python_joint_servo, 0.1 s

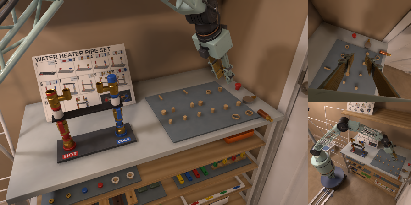R joints 21 48 72 -11 31 -159, 1051 -419 165, 41 -26 -87, -55 -83 -1, 47. Torso joints 11. Base. Camera 128 -505 623, 75 35 -55, 40 -92 -4
arm.servo_j([0.359, 0.839, 1.263, -0.190, 0.550, -2.772])
arm.gripper.move(0.047)
torso.move(0.011)
base.move(0.000, 0.000, 0.000)

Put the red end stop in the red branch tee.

arm.servo_j([0.357, 0.919, 1.165, -0.209, 0.495, -2.778])
